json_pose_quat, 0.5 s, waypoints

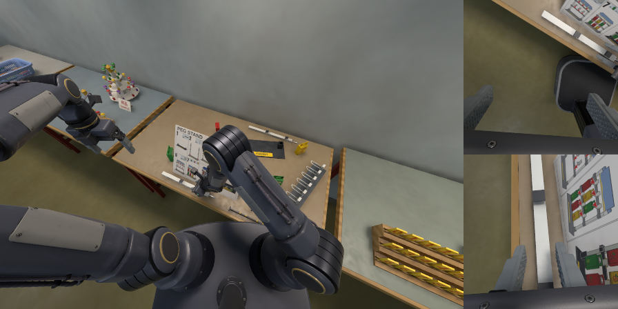R 387 196 66, 27 58 -77, 90 -43 0, 34. L 370 412 401, 0 0 -100, 0 -100 0, 110. Base. Head 0 54. Camera 45 2 831, 58 0 -81, 0 -100 0
{"right": {"position": [0.387, 0.196, 0.066], "rotation": [0.183, -0.794, -0.504, -0.288], "gripper": 0.034}, "left": {"position": [0.370, 0.412, 0.401], "rotation": [0.001, 1.000, 0.000, -0.001], "gripper": 0.110}, "base": [0.000, 0.000, 0.000], "head": [0.002, 0.950]}

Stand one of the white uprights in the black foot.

{"right": {"position": [0.404, 0.230, 0.019], "rotation": [0.183, -0.794, -0.504, -0.287], "gripper": 0.031}, "left": {"rotation": [0.000, 1.000, 0.000, -0.001]}, "head": [0.003, 0.950]}
